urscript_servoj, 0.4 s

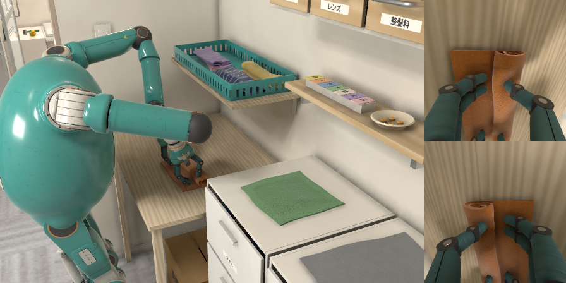R joints 79 38 -93 113 48 -72 -78, 405 -56 31, 33 3 -94, -94 1 -33, 29, tips 0 -24 146, 12 22 147, -12 22 147. L joints 105 36 -126 116 -131 46 123, 405 97 31, 33 -4 -94, 94 1 33, 29, tips 0 24 146, 12 -22 147, -12 -22 147. Torso joints 485. Base. Camera -68 -1414 868, 34 83 -43, 92 -39 -3
servoj([1.3759, 0.6708, -1.6263, 1.9702, 0.8448, -1.2544, -1.3667]) # right
rq_move(197) # right
set_thumb([0.000, -0.024, 0.146]) # right
set_index([0.012, 0.022, 0.147]) # right
set_middle([-0.012, 0.022, 0.147]) # right
servoj([1.8300, 0.6252, -2.2009, 2.0253, -2.2779, 0.7973, 2.1554]) # left
rq_move(197) # left
set_thumb([0.000, 0.024, 0.146]) # left
set_index([0.012, -0.022, 0.147]) # left
set_middle([-0.012, -0.022, 0.147]) # left
set_torso([0.485])
set_base([0.000, 0.000, 0.0000])

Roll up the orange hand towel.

servoj([1.3763, 0.6718, -1.6247, 1.9697, 0.8586, -1.2529, -1.3724]) # right
rq_move(193) # right
set_index([0.012, 0.023, 0.147]) # right
set_middle([-0.012, 0.024, 0.147]) # right
servoj([1.8307, 0.6265, -2.2007, 2.0266, -2.2641, 0.7904, 2.1459]) # left
rq_move(193) # left
set_index([0.012, -0.023, 0.147]) # left
set_middle([-0.012, -0.023, 0.147]) # left
